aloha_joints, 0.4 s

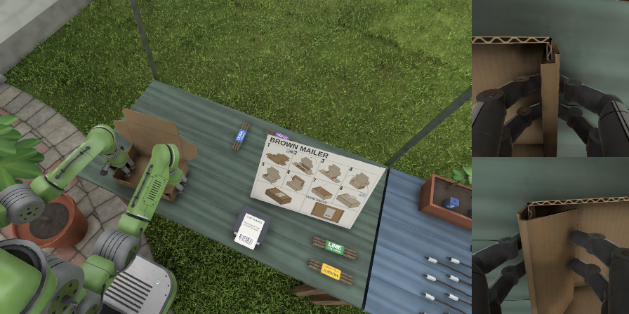R joints -5 -14 67 48 50 -127 -44, 499 -141 52, -1 8 -100, -9 99 8, 43, tips 18 -30 146, 18 29 147, -18 30 147, -18 -29 147. L joints -15 -12 56 56 44 -124 -27, 481 89 21, 0 0 -100, -8 100 0, 2, tips 18 8 145, 18 -10 145, -18 -10 145, -18 9 145. Torso joints 791. Base. Camera 201 -523 1079, 45 17 -88, 42 -91 3
[-0.263, -0.217, 0.985, 0.978, 0.760, -2.169, -0.474, 0.02, 0.018, 0.008, 0.145, 0.018, -0.010, 0.145, -0.018, -0.010, 0.145, -0.018, 0.009, 0.145, -0.086, -0.244, 1.166, 0.842, 0.868, -2.209, -0.775, 0.34, 0.018, -0.030, 0.146, 0.018, 0.029, 0.147, -0.018, 0.030, 0.147, -0.018, -0.029, 0.147, 0.791, 0.000, 0.000, 0.000]

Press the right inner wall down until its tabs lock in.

[-0.263, -0.216, 0.983, 0.978, 0.758, -2.167, -0.478, 0.00, 0.018, -0.020, 0.127, 0.018, 0.029, 0.118, -0.018, 0.029, 0.117, -0.018, -0.030, 0.117, 0.086, -0.228, 1.212, 0.755, 1.184, -2.258, -0.859, 0.00, 0.018, -0.005, 0.138, 0.018, -0.005, 0.133, -0.018, -0.005, 0.133, -0.018, 0.007, 0.132, 0.791, 0.000, 0.000, 0.000]
